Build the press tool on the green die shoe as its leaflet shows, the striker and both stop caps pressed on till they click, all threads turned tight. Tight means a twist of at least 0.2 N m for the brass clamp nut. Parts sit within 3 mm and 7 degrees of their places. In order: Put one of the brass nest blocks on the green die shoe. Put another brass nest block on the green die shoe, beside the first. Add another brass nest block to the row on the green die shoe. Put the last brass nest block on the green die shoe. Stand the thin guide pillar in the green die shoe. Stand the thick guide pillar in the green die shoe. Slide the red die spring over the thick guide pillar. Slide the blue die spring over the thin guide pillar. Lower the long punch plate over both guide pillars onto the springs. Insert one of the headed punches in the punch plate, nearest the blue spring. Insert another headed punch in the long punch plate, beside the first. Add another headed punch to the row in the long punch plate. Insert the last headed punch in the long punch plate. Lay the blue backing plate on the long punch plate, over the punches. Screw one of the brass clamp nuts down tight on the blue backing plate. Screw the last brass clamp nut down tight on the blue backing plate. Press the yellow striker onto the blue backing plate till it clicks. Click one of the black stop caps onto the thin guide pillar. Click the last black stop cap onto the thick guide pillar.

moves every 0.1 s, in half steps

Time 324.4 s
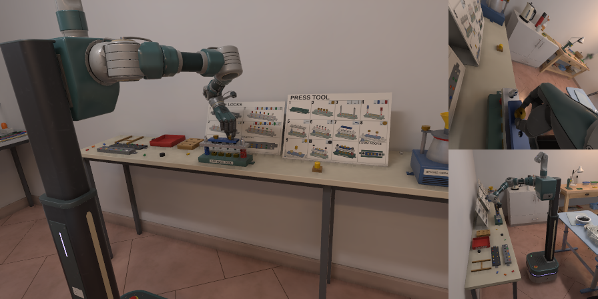C518 R503578548501600500541500409010t515529624i515563625m507544563r490541557l478541552e504499497

R499498498503618500500
R498498497503618500500r499501499l500501499
R499498496503618500500
R500500497503618500500
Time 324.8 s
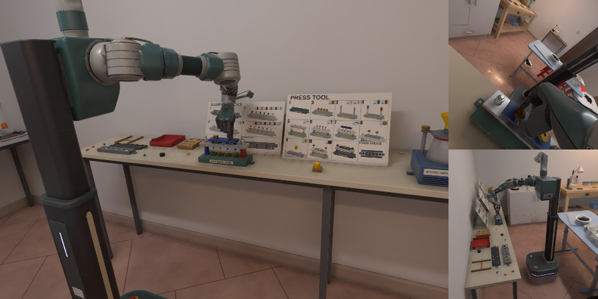C518 R503578548501600500462500408010t515529624i515563625m507545563r490542556l478542551e503504496

R500500497503618500500
R499500498503618500500
R499500498503612500500e537502430
R499498498503574500500
